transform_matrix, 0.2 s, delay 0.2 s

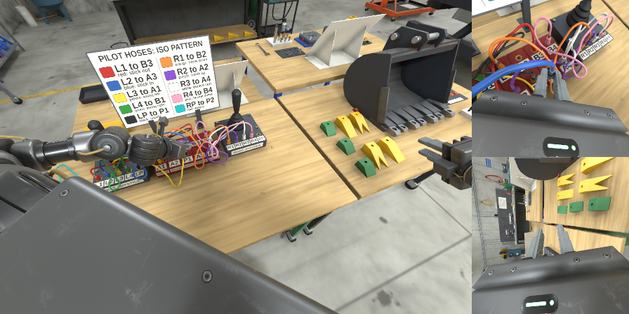R 634 -302 306, 83 35 -44, -20 -56 -81, 27. L 459 404 148, 73 -1 -68, 0 -100 1, 13. Base. Head 25 53. Camera 117 31 693, 54 26 -80, 42 -91 0
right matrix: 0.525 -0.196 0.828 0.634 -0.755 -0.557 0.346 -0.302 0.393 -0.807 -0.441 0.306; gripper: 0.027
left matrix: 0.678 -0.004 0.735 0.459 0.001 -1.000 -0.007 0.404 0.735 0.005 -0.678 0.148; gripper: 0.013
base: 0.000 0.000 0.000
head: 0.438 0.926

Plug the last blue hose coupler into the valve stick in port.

right matrix: 0.525 -0.196 0.828 0.635 -0.755 -0.557 0.346 -0.302 0.393 -0.807 -0.440 0.306
left matrix: 0.665 0.009 0.747 0.486 0.001 -1.000 0.012 0.404 0.747 -0.007 -0.665 0.092; gripper: 0.000
head: 0.437 0.926
